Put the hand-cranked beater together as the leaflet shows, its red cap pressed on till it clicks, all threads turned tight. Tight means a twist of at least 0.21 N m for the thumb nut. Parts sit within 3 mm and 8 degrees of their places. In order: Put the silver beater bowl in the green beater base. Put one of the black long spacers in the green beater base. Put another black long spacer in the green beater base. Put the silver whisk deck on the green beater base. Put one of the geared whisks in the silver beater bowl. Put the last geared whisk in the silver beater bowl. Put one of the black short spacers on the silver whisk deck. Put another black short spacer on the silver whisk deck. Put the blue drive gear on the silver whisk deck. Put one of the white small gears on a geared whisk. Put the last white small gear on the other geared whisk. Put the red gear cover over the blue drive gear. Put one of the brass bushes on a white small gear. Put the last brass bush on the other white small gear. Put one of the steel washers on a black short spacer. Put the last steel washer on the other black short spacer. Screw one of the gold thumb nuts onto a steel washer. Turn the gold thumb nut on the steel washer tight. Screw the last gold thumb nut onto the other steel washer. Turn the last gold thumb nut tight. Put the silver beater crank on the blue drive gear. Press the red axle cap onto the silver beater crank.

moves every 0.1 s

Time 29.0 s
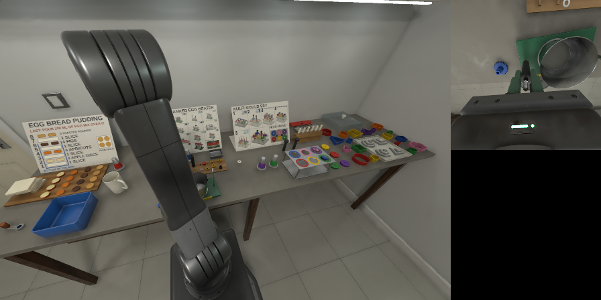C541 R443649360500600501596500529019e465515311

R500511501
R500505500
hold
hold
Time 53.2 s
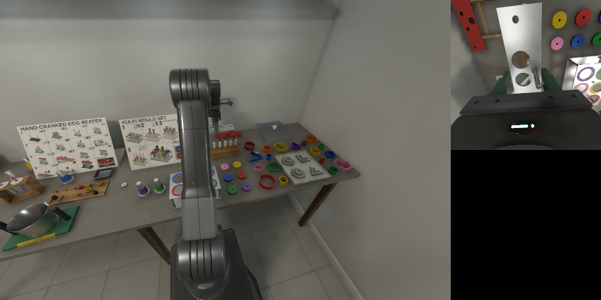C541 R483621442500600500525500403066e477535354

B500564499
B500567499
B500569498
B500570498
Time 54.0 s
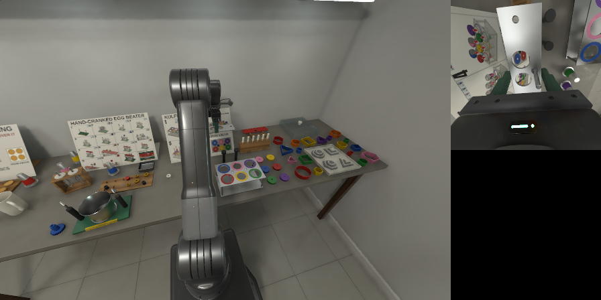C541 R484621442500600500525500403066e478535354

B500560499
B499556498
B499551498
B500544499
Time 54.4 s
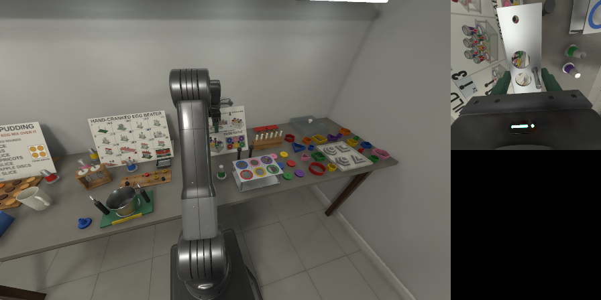C541 R484621442500600500525500403066e478535354

B500537500
B500529500
B500522499
B500514499
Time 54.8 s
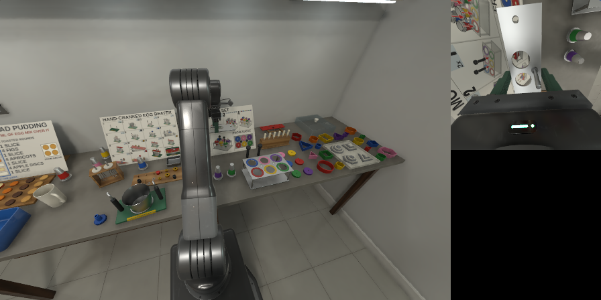C541 R484621442500600500525500403066e477535354

hold
hold
hold
R497497496500496500500 B500500500
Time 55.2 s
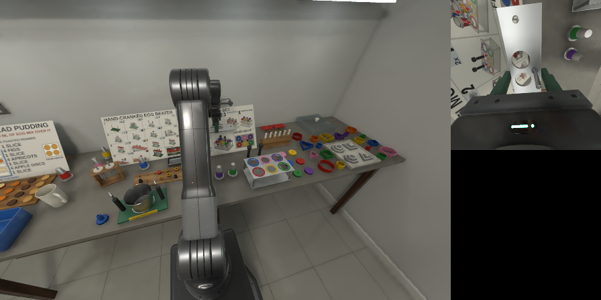C541 R483621442500600500525500403066e478535354

R491496491500491500500
R483496484500483500500
R476496478500475500500
R469497471500467500500
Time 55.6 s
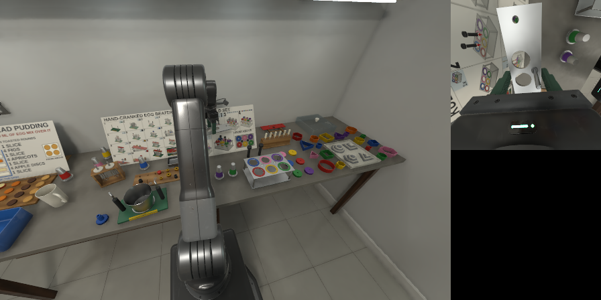C541 R478620438500600500543500410066e475531348

R464498467500462500500
R462498465500461500500
R462498465500460500500
R463499465500460500500
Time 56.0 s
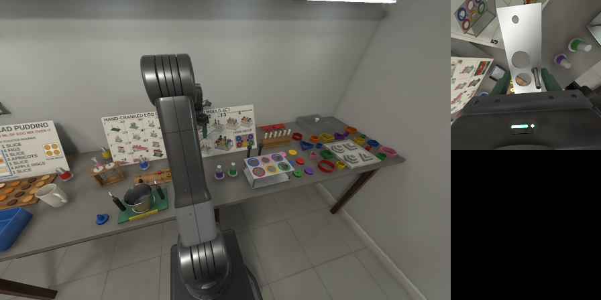C541 R461620422500600500589500455066e470524337

R463499466500460501500
R463498466500460501500
R463498466500460500500
R463499465500460500500
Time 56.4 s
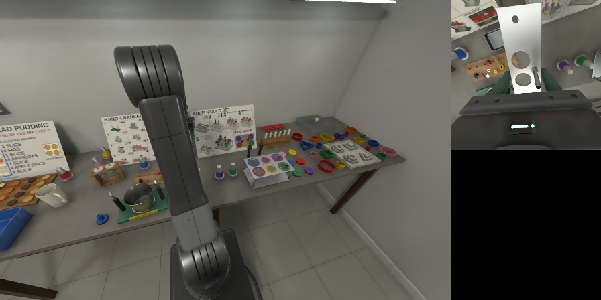C541 R445620407500600500599500514066e466520326

R463499465500460500500
R464498465500460500500
R464498466499460500500
R463499466499460501500
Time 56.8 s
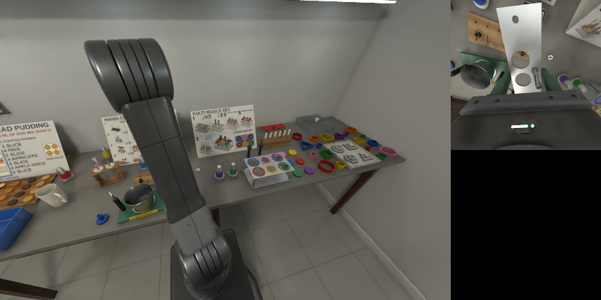C541 R429620392500600500572500569066e463517317

R463499466500460501500
R463498466500460500500
R464498466500460500500
R464500466500460501500
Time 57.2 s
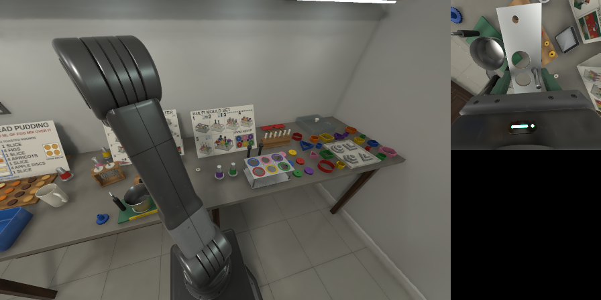C541 R413620377501600500519500598066e460516311

R465502467500462501500
R470508471500467500500
R476515477500474500500
R486518487499484501500
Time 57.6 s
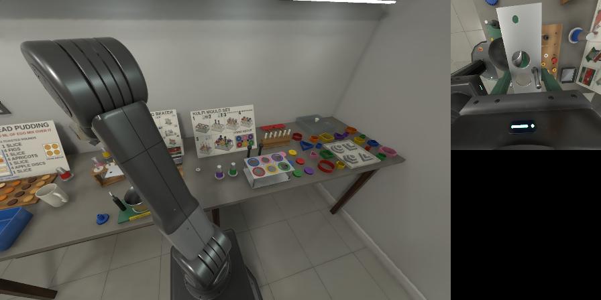C541 R400624364500600500469500595066e455517307

R495515494499493501500
R500508499
hold
hold
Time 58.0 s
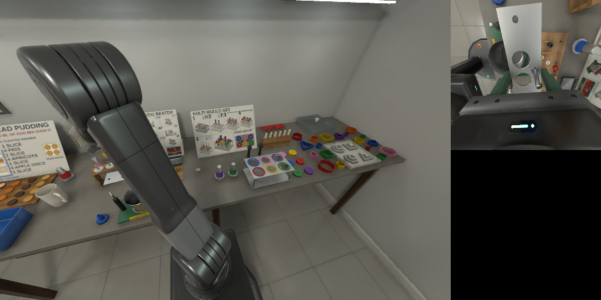C541 R398628363500600499463500593066e452518308

hold
hold
hold
R502499500
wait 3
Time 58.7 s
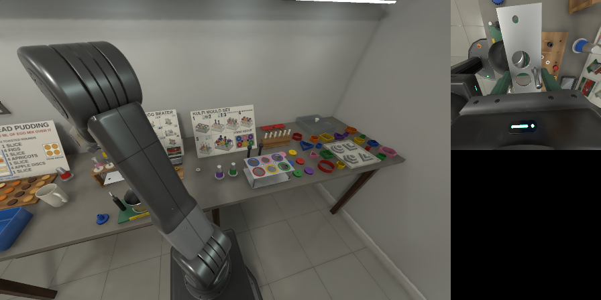C541 R398628363500600500464500593066e453518308

R503500494
R506501488
R508502480
R509503476
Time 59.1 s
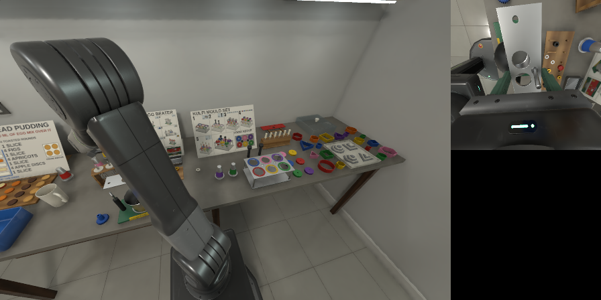C541 R400630357500600500464500593066e455517306

R509503479
R507503485
R504504492
R502506497
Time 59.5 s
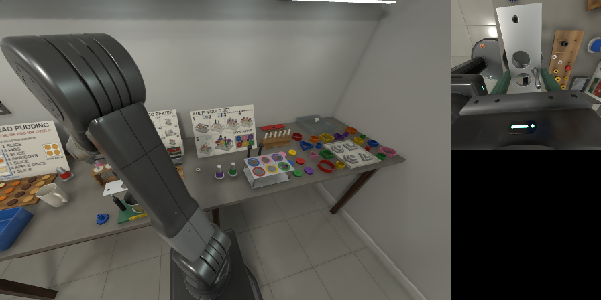C541 R403632352500600500464500593066e457516303

R501507499
R500507500
hold
R501502500
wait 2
R501500500
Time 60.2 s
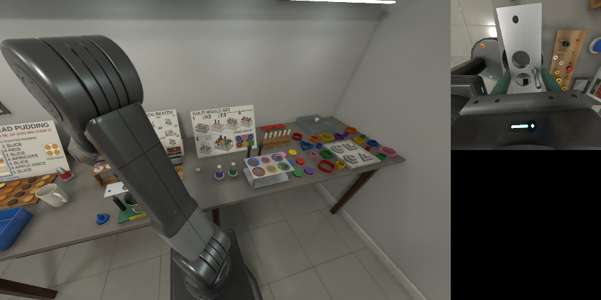C541 R403633352500600500464500593066e456516304

R501498500
R500497500
R499498500
R500501499
R501503499
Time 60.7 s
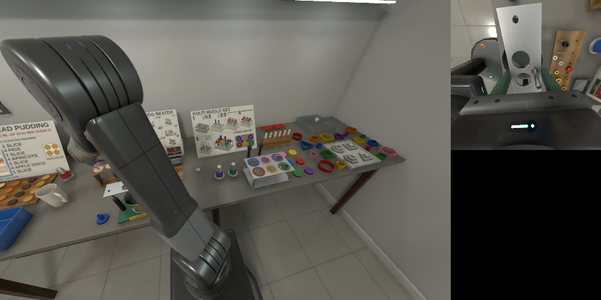C541 R402633352500600500464500593066e455516304

R501502500
hold
hold
R500499500
R500500499
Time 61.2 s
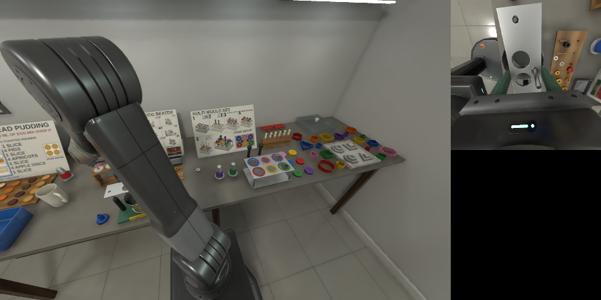C541 R402634351500600499464500593066e455516304

R501504499
R501509500
R501512500
R501514500
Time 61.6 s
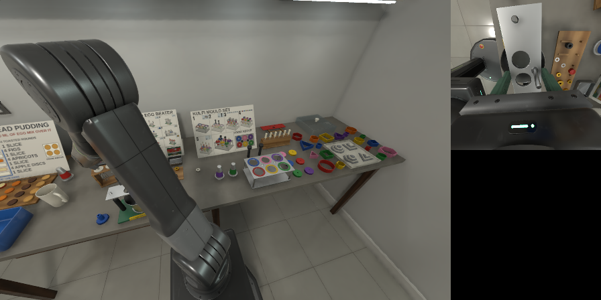C541 R402639351500600499464500593066e453517305

R501514500
R501514500
R500512500
R501508500
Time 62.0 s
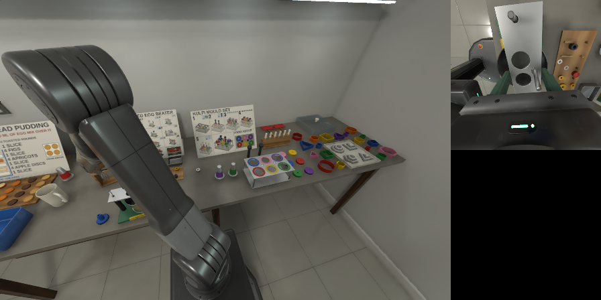C541 R402644351500600500464500593066e449519307

hold
hold
hold
R501500500500500500514
hold
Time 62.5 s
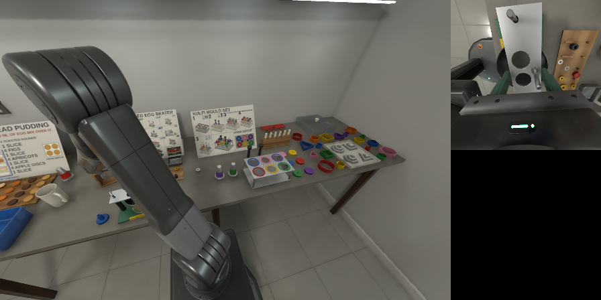C541 R402645351500600500464500593066e448519308

hold
hold
hold
hold
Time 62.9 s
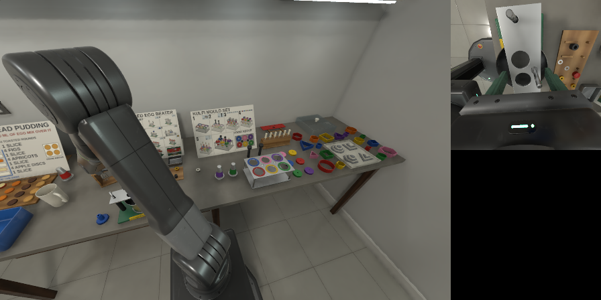C541 R402646351500600500464500593080e448519308

R501495499
R501488499
R498476502500502501500
R494463505500505500500
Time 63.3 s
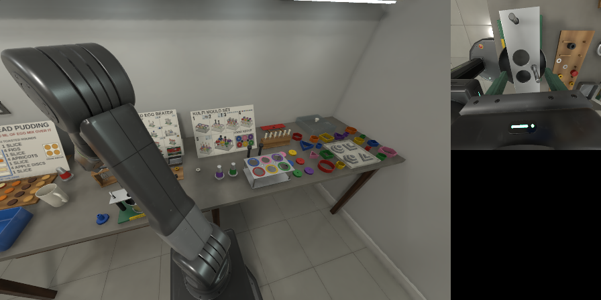C541 R402642351500600500464500593080e451518306

R483457513500512500460
R469462522500521500460
R457474531500529500460
R449487537500534500500
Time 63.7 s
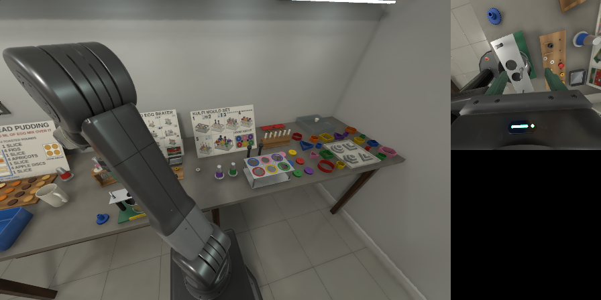C541 R389624360500600500493500600080e449519308

R446495539500536500500
R446499539500537500463
R446500538501537500500
R447500538501536501500
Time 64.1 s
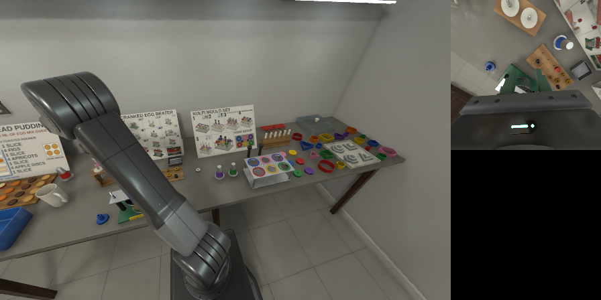C541 R365623377501600500547500588040e430532319

R452503534500532501500
R461508529500527501500
R473512519501519501500
R486514510501510501500
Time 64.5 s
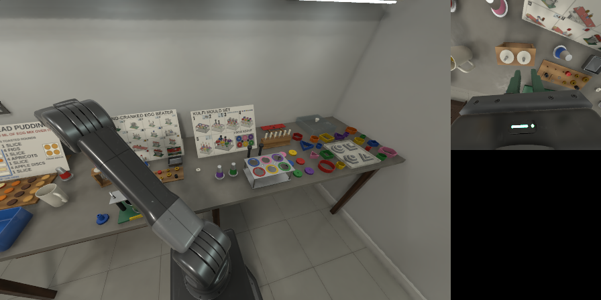C541 R348627389501600500578500562021e416549329

R496511503500504501500
R500505501
hold
R501499499
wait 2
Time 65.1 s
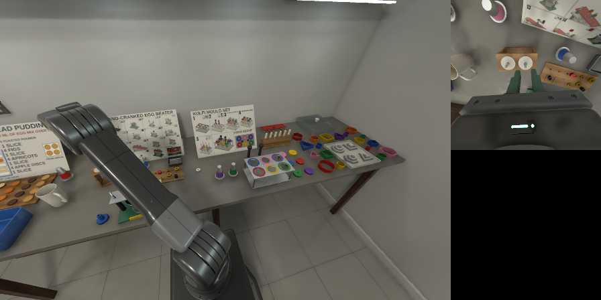C541 R346630390500600500580500560021e414551330

R501505499
R501512499
R501519498
R501521498
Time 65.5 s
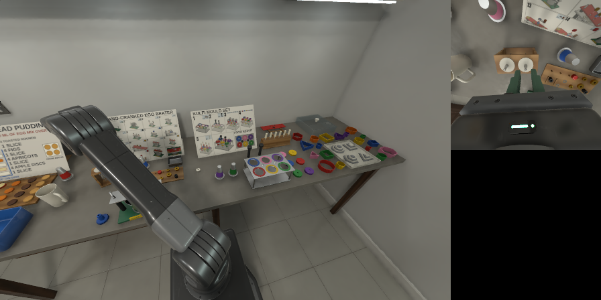C541 R346635390500600500580500560021e413552330

R501518498
R501513499
R502508499
R502505499
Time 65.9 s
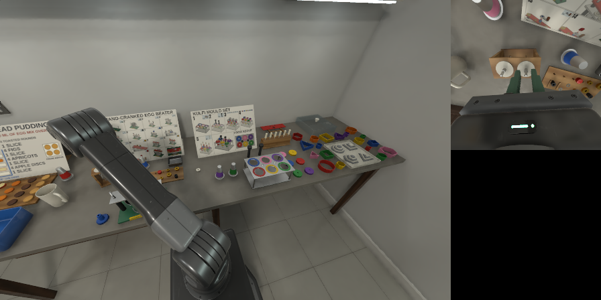C541 R346641389500600500580500560021e412554331

hold
hold
R501499500501500500478
hold
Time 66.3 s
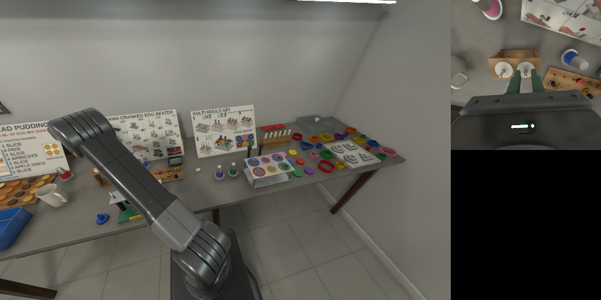C541 R346642389500600500580500560021e412554331

R501499499500500500500
hold
hold
hold
R501491499
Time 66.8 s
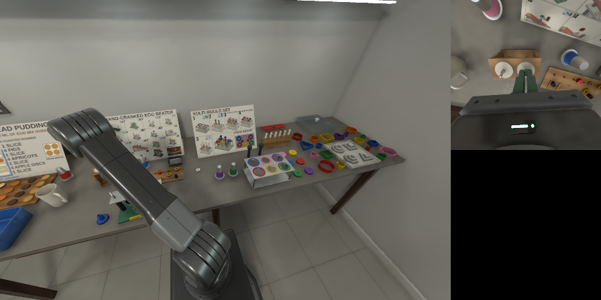C541 R346642389500600500580500560004e412554331

R501483499
R501474499
R502468499
R501465500
